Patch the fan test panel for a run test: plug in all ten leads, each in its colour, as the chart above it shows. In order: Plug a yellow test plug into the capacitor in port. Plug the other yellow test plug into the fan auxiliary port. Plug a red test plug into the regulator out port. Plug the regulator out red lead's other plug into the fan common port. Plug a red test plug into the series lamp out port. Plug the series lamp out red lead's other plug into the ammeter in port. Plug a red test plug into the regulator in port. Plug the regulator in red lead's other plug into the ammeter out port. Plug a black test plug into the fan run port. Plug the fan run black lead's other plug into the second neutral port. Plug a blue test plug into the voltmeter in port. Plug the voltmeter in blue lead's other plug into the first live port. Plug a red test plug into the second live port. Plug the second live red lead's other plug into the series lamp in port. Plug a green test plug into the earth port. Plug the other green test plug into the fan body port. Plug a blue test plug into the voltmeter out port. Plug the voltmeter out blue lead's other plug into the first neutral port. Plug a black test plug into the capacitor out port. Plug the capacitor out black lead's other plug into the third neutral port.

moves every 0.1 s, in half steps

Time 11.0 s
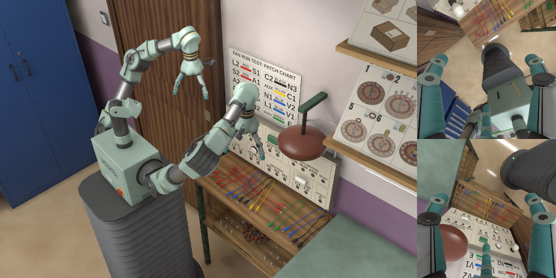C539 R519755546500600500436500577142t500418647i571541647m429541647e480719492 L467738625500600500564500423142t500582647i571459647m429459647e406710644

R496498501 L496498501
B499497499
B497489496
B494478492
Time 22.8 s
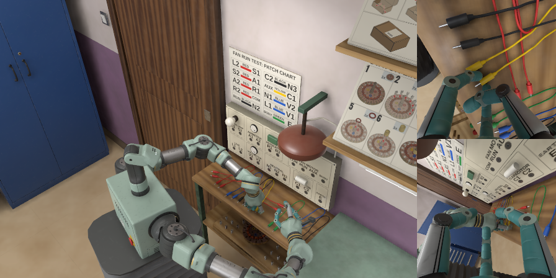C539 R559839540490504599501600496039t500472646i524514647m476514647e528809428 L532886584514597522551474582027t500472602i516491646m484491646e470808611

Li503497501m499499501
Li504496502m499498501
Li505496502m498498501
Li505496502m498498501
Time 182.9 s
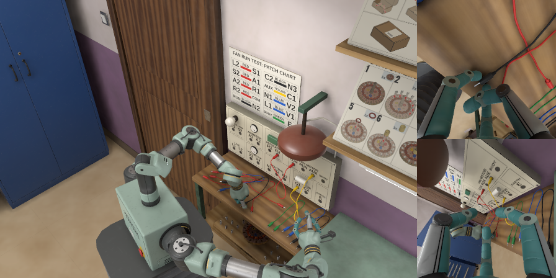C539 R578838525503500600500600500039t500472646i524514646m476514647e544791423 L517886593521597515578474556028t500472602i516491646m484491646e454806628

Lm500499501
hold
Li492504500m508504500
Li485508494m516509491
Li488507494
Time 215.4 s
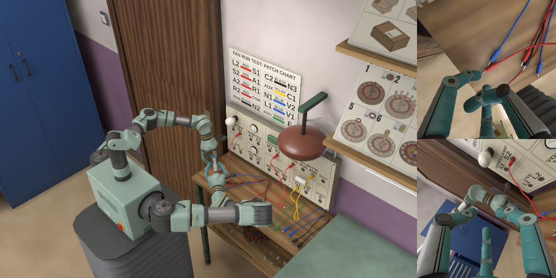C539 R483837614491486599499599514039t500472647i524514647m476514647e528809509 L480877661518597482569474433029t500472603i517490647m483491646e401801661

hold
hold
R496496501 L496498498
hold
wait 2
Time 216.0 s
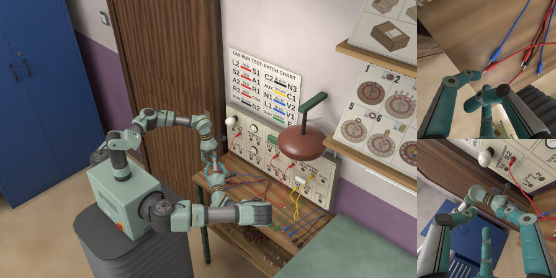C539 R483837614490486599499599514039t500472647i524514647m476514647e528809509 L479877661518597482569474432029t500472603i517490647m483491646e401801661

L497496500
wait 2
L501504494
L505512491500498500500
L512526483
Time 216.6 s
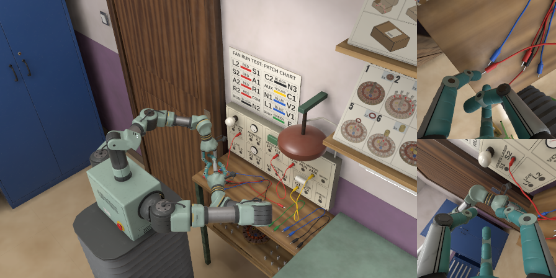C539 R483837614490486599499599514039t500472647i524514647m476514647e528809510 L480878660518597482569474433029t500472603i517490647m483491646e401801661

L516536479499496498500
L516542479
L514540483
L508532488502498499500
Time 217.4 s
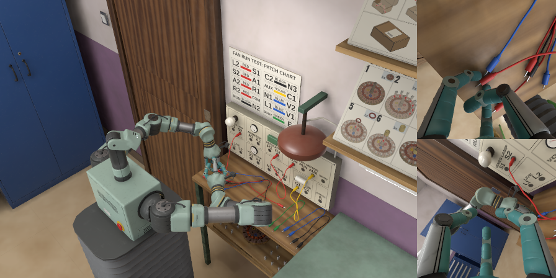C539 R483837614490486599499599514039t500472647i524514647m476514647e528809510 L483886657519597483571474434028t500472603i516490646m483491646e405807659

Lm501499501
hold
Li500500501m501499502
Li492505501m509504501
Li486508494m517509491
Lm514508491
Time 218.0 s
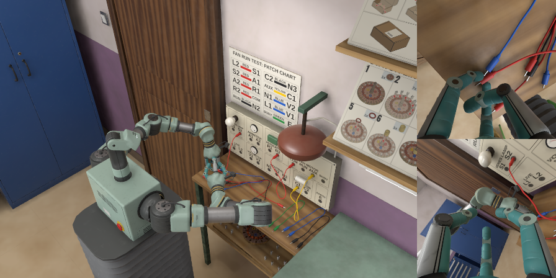C539 R483837614490486599499599514039t500472647i524514647m476514647e528809510 L483886657519597483571474434020t500472603i512494647m489495647e405807658

Li493501496m510503493
Lm509499496
Li494498498m508499497
hold
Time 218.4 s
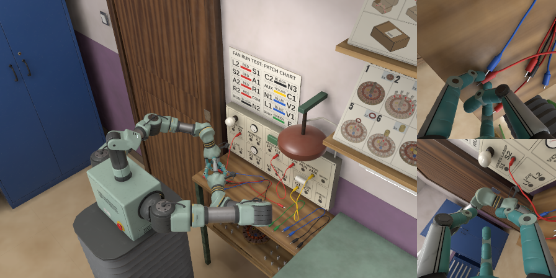C539 R483837614490486599499599514039t500472647i524514647m476514647e528809510 L483887657519597483571474434019t500472603i513496645m490497644e405808659

Lt500500498
hold
Lt500500498i493500497m507500497
hold
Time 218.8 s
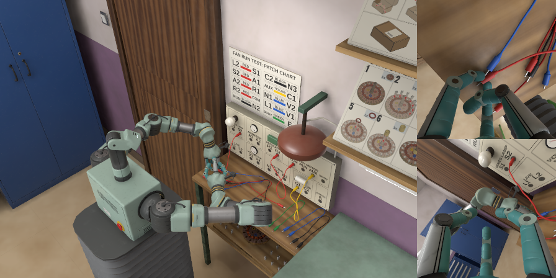C539 R483837614490486599499599514039t500472647i524514647m476514647e528809510 L483887657519597483571474434019t500472601i513496645m490497644e405808659

hold
hold
R495496504 L497488500
R492496512 L496476498500502500500
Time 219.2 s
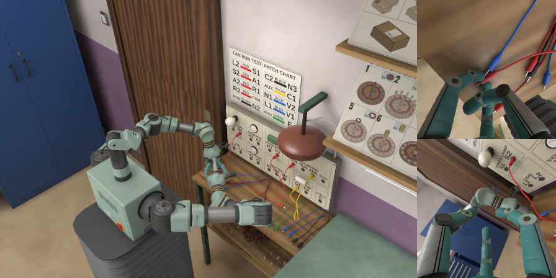C539 R483837614490486599499599514039t500472647i524514647m476514647e528809510 L483886657519597483571474434019t500472600i513495645m490496644e405807659

R485494523 L493450495503508497500
R480494535 L488422489506516495500
R476494543 L479388481515534490500
R473494549 L470364473523550484500
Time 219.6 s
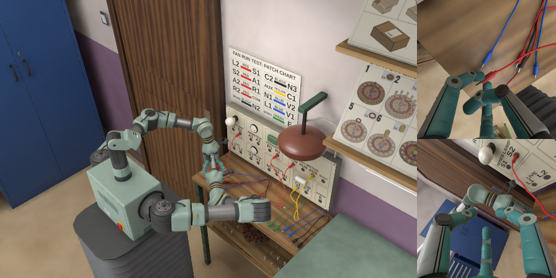C539 R480836619490486599499599514039t500472647i524514647m476514647e527810514 L482875656521597485563475427019t500472600i513495645m491496644e402801660

R471494550 L459348466531568477500
R471494553e484504562 L454342463532578473500e424394521
R473500556e482504567 L452344461533580470500
R476508559 L455352465528578469500
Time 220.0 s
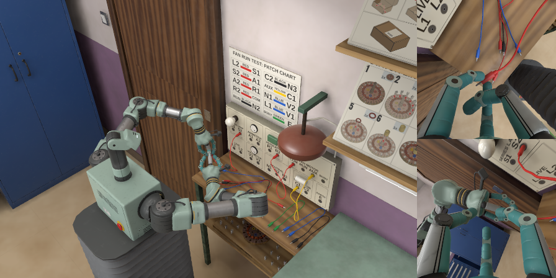C539 R476836627490486599499599514039t500472647i524514647m476514647e525811523 L476852651529595491528483405019t500472600i513495645m491496644e391786664

R481518565 L464380473522564474500
R484526565 L473410480515548480500
R489528559 L484444487508530488500
R493524545
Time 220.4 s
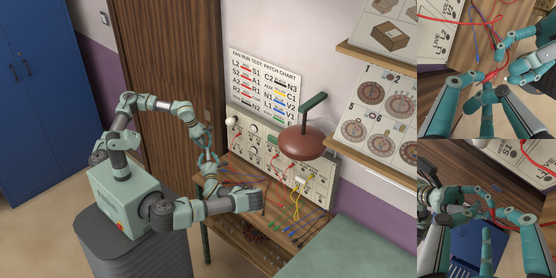C539 R474840637490486599499599514039t500472647i524514647m476514647e522814532 L472839648537592491502490401019t500472600i513495645m491496644e382778665

hold
R497506513
hold
hold
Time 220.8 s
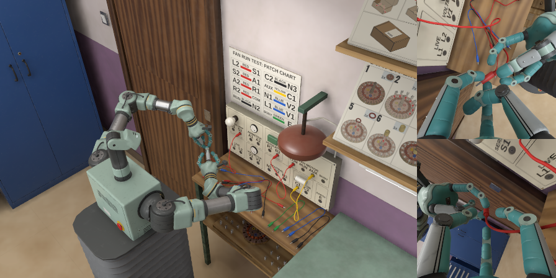C539 R474842640490486599499599514039t500472647i524514647m476514647e520816535 L472838648538592490500490401019t500472600i513495645m491496644e381777666

L497498497
hold
hold
hold
R499498496
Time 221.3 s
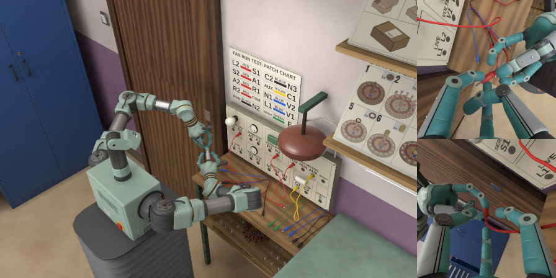C539 R474842640490486599499599514039t500472647i524514647m476514647e520816535 L472838648538592490500490401019t500472600i513495645m491496644e381777666

R501498494 L500498497
hold
hold
hold
hold
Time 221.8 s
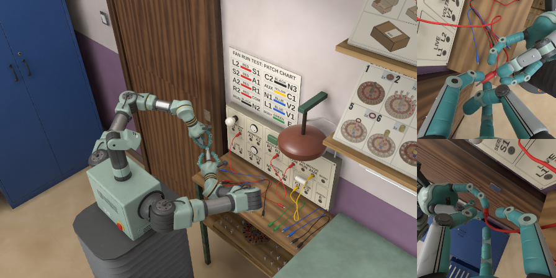C539 R474842639490486599499599514039t500472647i524514647m476514647e520816534 L472838648538592490500490401019t500472600i513495645m491496644e381777666

R500496503500498497500t500506500i496498500m504497500
R501494507
R500492516499496493500t500506500i496498500m504497500
R501490520498496491500t500506500i496497500m505498500
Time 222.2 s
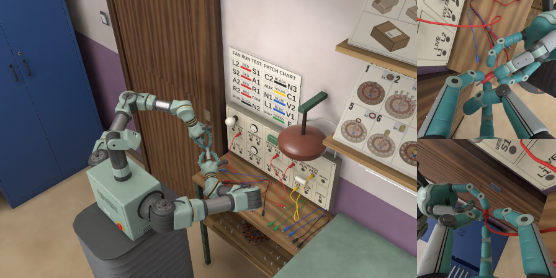C539 R474841641489487598500599513029t500479647i520512647m480511647e520815535 L472838648538592490500490401019t500472600i513495645m491496644e381777666

R501490520498496491500t500506500i496497500m505498500
R500492516498496494500t500506500i496497500m505498500
R499494508499496496500t500506500i495498500m505497500
R498494504t500506500i495498500m505497500
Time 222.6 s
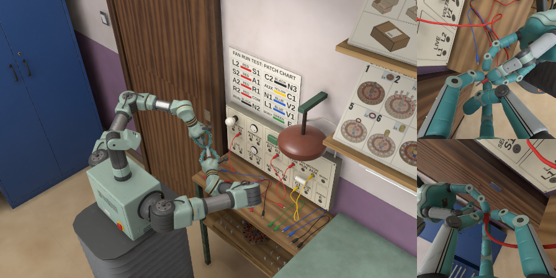C539 R474841643487488598503599513015t500487647i515509647m486509647e520813537 L472838648538592490500490401019t500472600i513495645m491496644e381777666

Rt500506500i495498500m505497500
Ri495497500m505497500
Rt500500499i495497500m501499500
Rt500506497i494496497m507496496
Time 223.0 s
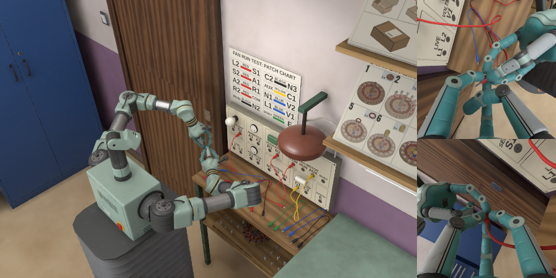C539 R474841643486488598504599512009t500489647i511507648m488507648e520812537 L472838648538592490500490401019t500472600i513495646m490496644e381777666

Rt500516491i484491489m518490488
Rt500519489i480489485m522487485
Rt500518490
Rt500517491
hold
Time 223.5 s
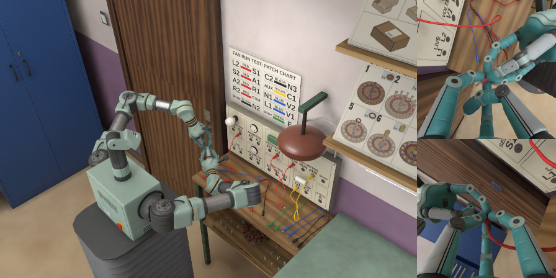C539 R474840644486488598504599513006t500491646i510506646m489506647e520812537 L472839648538592490500490401019t500472600i513495645m490496644e381777666

hold
Li508495500m492495499
Li508495499
Lt500500501i508495499m492495499
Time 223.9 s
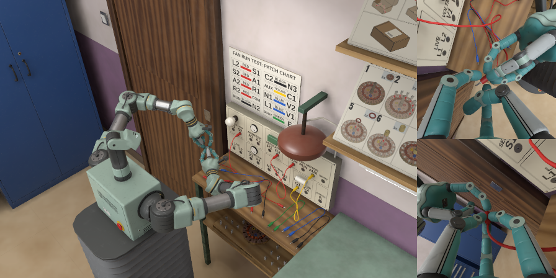C539 R474841644486488598504599512006t500492646i510506646m490506647e520812537 L472838648538592490500490401028t500472600i519491645m485492643e381777666

Li502498500m494496501
Lt500500502i498500502m498499503
Li496501502m501500503
hold
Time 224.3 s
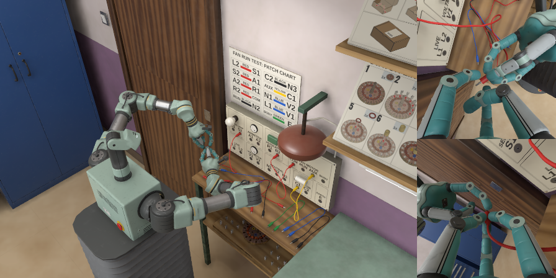C539 R474841644486488598504599512006t500492646i510506646m490506647e520812537 L472838648538592490500490401031t500472602i518490646m482490646e381777666

hold
hold
L498488504
R500498497500502500500 L495476512500496500500
R506498492500508500500 L489464522500488503500
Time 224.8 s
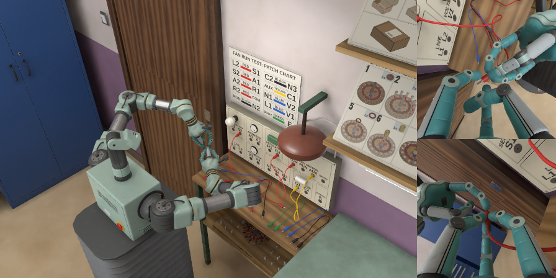C539 R474841644486488598504599512006t500492646i510506646m490506647e520812537 L472837649538592491500490401029t500472602i517491646m483490646e381777665

R518500485498518501500 L483458527499476506500
R538502471495536504500e504516483 L477462522500458510500
R560504456494554508500e504532476 L470472514500440516500
R579504445491570508500 L466484502499426521500
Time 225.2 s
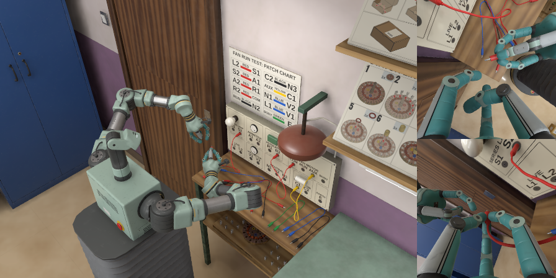C539 R481841640504490599503599510006t500492646i510506646m490506647e520814535 L469832653534594498522490403029t500472602i517491646m483490646e379773665

R592502442489582509500 L465492498498416523500
R600492451486588509500t500518489i478487484m524486483 L462496495496412524500
R601478465486590509500t500520487i475486481m526484480 L462500495495410522500
R602466488486584509500t500522486i473485479m528483477e465554537 L461500496491410520500
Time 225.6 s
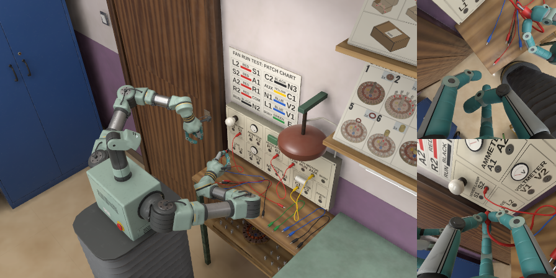C539 R497840633546497589502600503005t500492646i510506646m490506646e519824533 L463832653521597508562493422029t500472602i517491646m483490646e381768663

R599458509489576509500 L461502496488410520500
R594462531492558506500 L459500498485410520500
R584470545495540504500 L459500498484410518500
R572480547 L461500496483414514500
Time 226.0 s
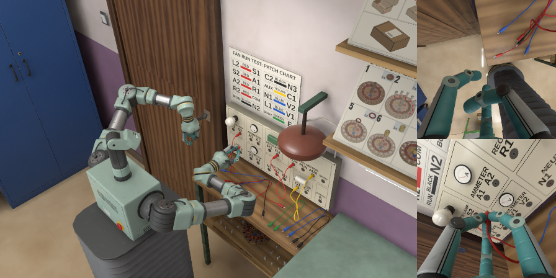C539 R511835637570502571499600498005t500492646i510506646m490506646e514828540 L457833653507599507591496459029t500472602i517491646m483490646e383766662

R559488542 L463500497485420513500
R540492529 L471500496485434510500
L476498496488450507500
L486498496494468505500
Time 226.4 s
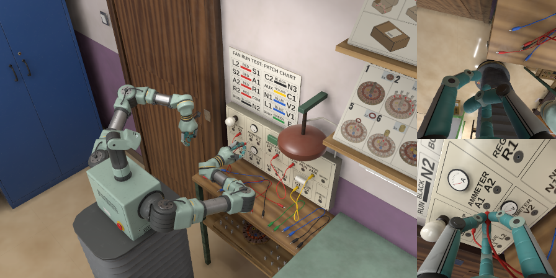C539 R518835642572502569499600498005t500492646i510506646m490506646e513825543 L452833652501600501600499492029t500472602i517491646m483490646e382767662

R501498502 L492498496497484503500
hold
hold
hold
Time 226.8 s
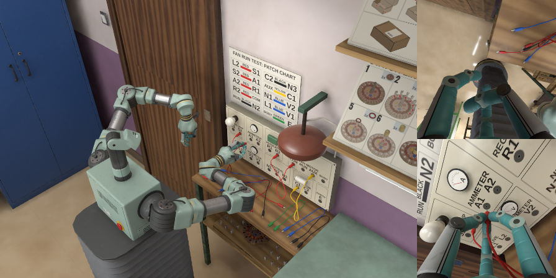C539 R518835642572502569499600498005t500492646i510506646m490506646e513825543 L452833652500600500600500496029t500472602i517491646m483490646e382767662

hold
hold
R504496502
R510496509500502500500
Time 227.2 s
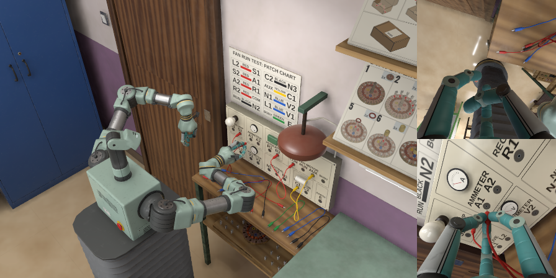C539 R518835643572502569499600498005t500492646i510506646m490506646e513825543 L452833652500600500600500496029t500472602i517491646m483490646e382767662

R517496517
R521496522e497480518
R524496522
R522496521
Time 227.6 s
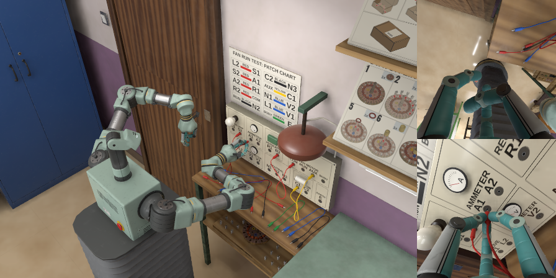C539 R521835646573502569499600498005t500492646i510506646m490506646e513823545 L452833652500600500600500496029t500472602i517491646m483490646e382767662

R522496518
R521496516
R521496516
R522496518
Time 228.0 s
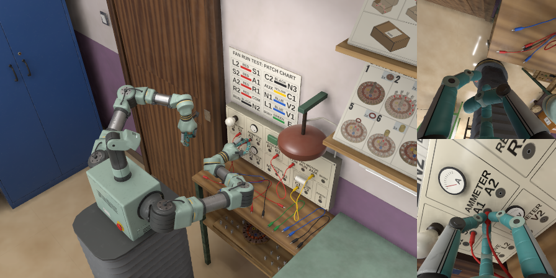C539 R523834648572502569498600498005t500492646i510506646m490506646e513821546 L451833652500600500600500496029t500472602i517491646m483490646e382767662

R520498515
hold
hold
R511498507
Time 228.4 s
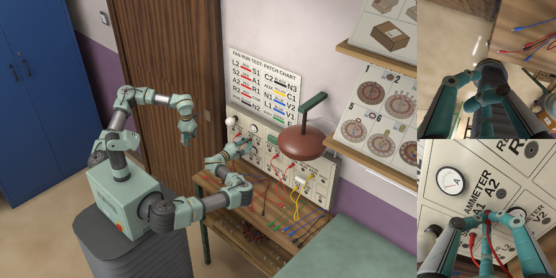C539 R525834649572502569498600498005t500492646i510506646m490506646e512820547 L451833652500600500600500496029t500472602i517491646m483490646e382767662

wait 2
R506498501
R500498497
R499498496
R498498494
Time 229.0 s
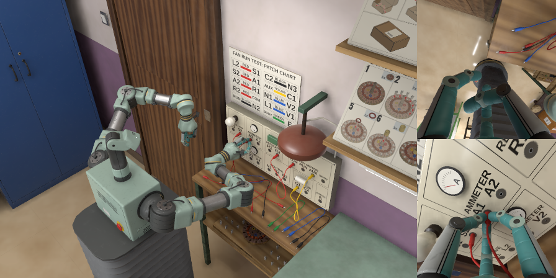C539 R524835649572502569498600498005t500492646i510506646m490506646e513820547 L452833652500600500600500496029t500472602i517491646m483490646e382767662

hold
R496498495
hold
hold
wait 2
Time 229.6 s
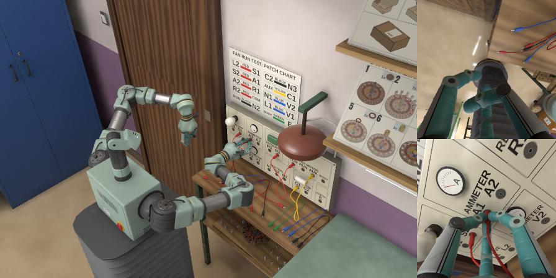C539 R524835649573502569499600498005t500492646i510506646m490506646e513821546 L452833652500600500600500496029t500472602i517491646m483490646e382767662

R497496497t500517490i479488486m522487485 L499496496502492499500
Rt500506497i492496496m508495496 L501496494500484497500
R500496497t500499500i501500500m499500500 L504496492501470494500
Rt500498500i501501500m498501500 L505498491501458492500
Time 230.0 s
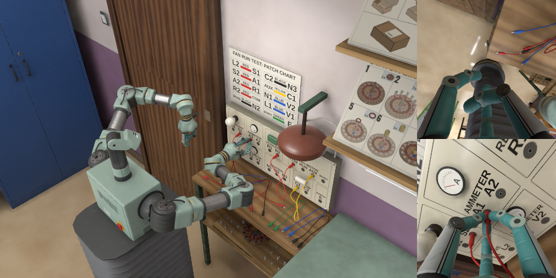C539 R524835649572502569498600498009t500490647i512507647m488507647e513821546 L452833652502600500600498505029t500472602i517491646m483490646e382767662

R502496499t500497499i502501499m498501499 L508498488502446490500
Rt500496499i503502499m497502499 L507498486502440490500
R495496494t500486500i511506500m489506500 L508498485504436489500
R484496484t500485501i512507501m488507501 L508498485504434489500e503500500
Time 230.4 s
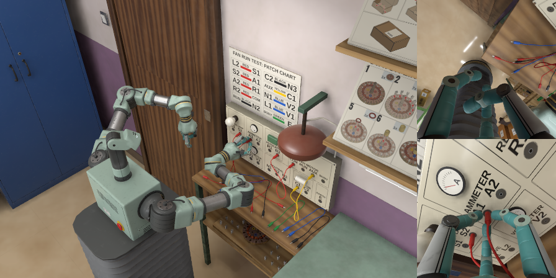C539 R524834649572502569499600498026t500480646i519511646m482511646e513821546 L453833650506600503594493534029t500472602i517491646m483490646e381769663

R468492467i508505501m492504501 L510498484505434488500e507500499
R449488451t500495500 L510496484505434488500
R432482437501492502500 L510496484507434489500
R418480430501482502500e520510458 L510498484508434491500
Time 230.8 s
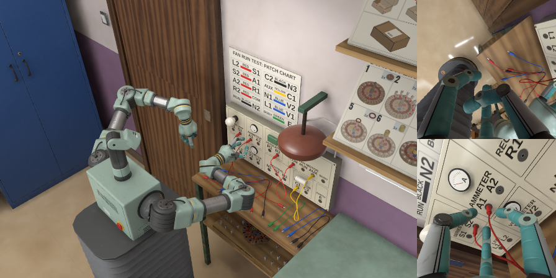C539 R517833642571503570498600498039t500472647i524514647m476513647e513823544 L455833649510599509576487563029t500472602i517491646m483490646e381769663

R417480434503462500500 L510498484508432491500
R417486444502442499500 L512498483509432492500
R423494457503422497500 L510498484509432492500
R429500468503410497500 L512498483511434494500
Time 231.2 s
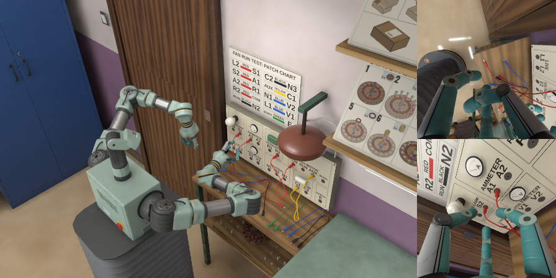C539 R504831635549501587499600499039t500472647i524514647m476513647e519819534 L457833647509598517550481585029t500472602i517491646m483490646e385768662

R431504474503404500500 L510498484511436494500
R437506477502406499500 L510498484511440494500
R445508481499420498500e524456428 L508498488509450495500
R459508485497438497500e515472449 L505498491506462498500
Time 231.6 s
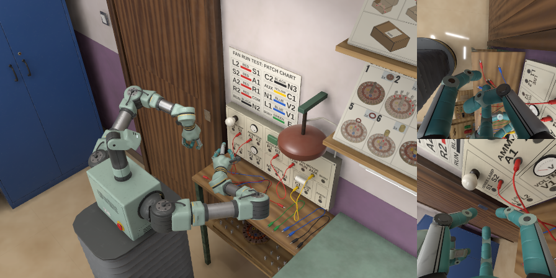C539 R494832633507499600499600501039t500472647i524514647m476513647e526810519 L458833645506597524522475594029t500472602i517491646m483490646e391767660

R474508490e509486470 L502498496504476499500
R485504494499478498500e504494483
hold
R496498498500496500500
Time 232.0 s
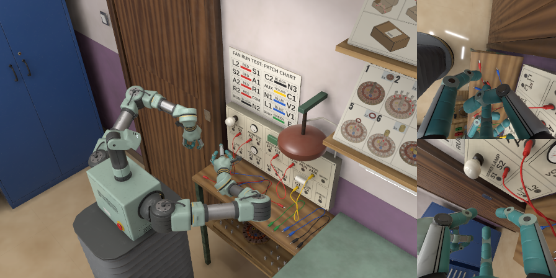C539 R492833632494500600500600500039t500472647i524514647m476513647e527808516 L459833645504597526515474595029t500472602i517491646m483490646e393767659

L497496497
hold
hold
hold
R497496500
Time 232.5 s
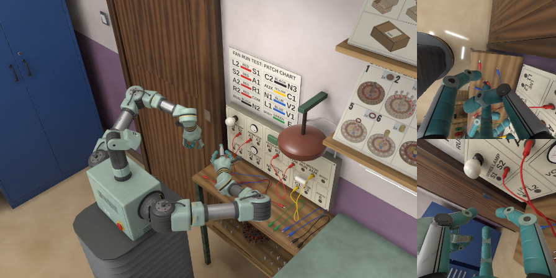C539 R492833632494500600500600500039t500472647i524514647m476513647e527808516 L459833645504597526515474595029t500472602i517491646m483490646e393767659

R496496501
hold
hold
hold
hold
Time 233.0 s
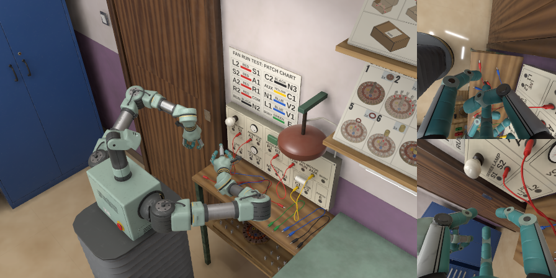C539 R492833632494500600500600500039t500472647i524514647m476513647e527807516 L459833645504597526515474595029t500472602i517491646m483490646e393767659

hold
hold
B500497500
B500486500
B500472499
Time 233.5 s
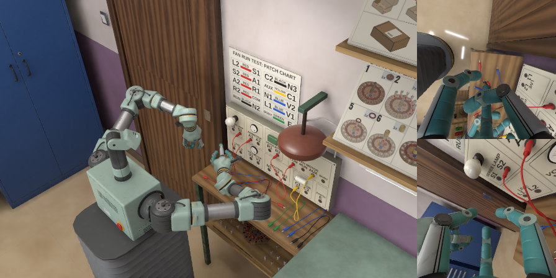C539 R492833632494500600500600500039t500472647i524514647m476513647e528807515 L459833644504597525515474596029t500472602i517491646m483490646e394767658

B500457499
B500447499
R507498489 B501439499
B501438499
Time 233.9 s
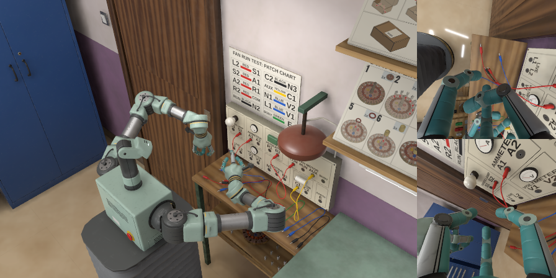C539 R507833616494500600500600500039t500472647i524514647m476513647e542808499 L474833628504597526515474595029t500472602i517491646m483490646e409767643

B500442499
B500451499
B500462499
B500477499
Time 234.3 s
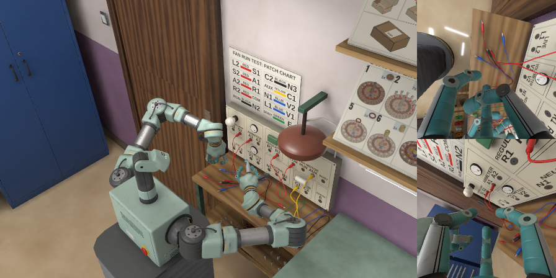C539 R522833601494500600499600500039t500472647i524514647m476513647e556807485 L489833613504596526515474595029t500472602i517491646m483490646e422767629

hold
hold
hold
hold
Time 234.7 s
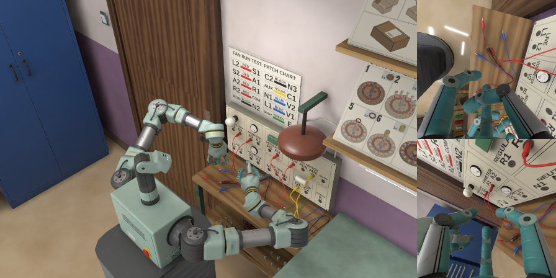C539 R522833600494500600500600500039t500472647i524514647m476513647e557807484 L489833613504597525515474595029t500472602i517491646m483490646e424767627

hold
hold
hold
L497498500
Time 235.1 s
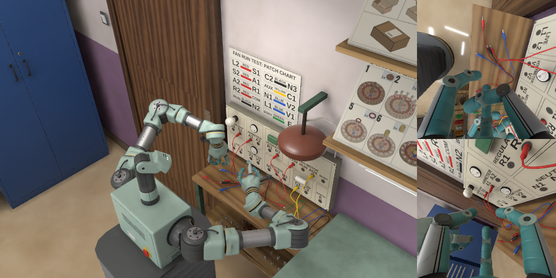C539 R523833599495500600500600500039t500472647i524514647m476513647e557808483 L490833612504597526515474595029t500472602i517491646m483490646e424767627

hold
hold
hold
hold
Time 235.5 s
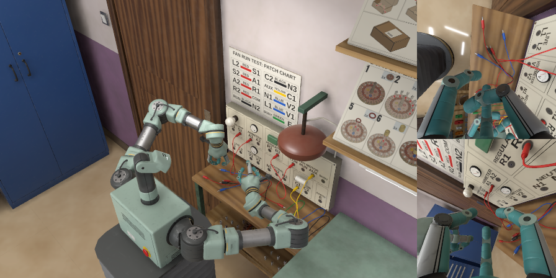C539 R523833600495500600500600500039t500472647i524514647m476513647e557808483 L490833613504597526515474595029t500472602i517491646m483490646e424767627

R505498481503502500500 L507506486
R512498461506504501500 L520518473
R527500426508506501500 L542538447
R544500393514508501500 L563554422
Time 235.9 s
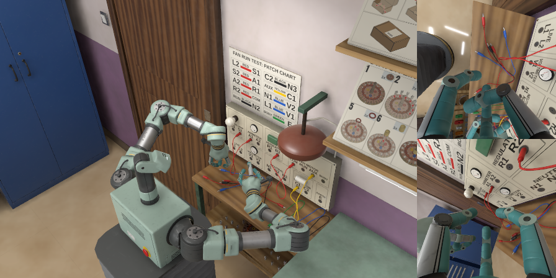C539 R524833596496498600499600502039t500472647i524514647m476513647e558809479 L492835610504597526515474595029t500472602i517491646m483490646e428768626

R558504366516508500500e498530351 L580570400
R568506347516506500500e487524334 L591580388
R572508339516500500500e478508326 L596584381
R572510339513496500500 L596588381
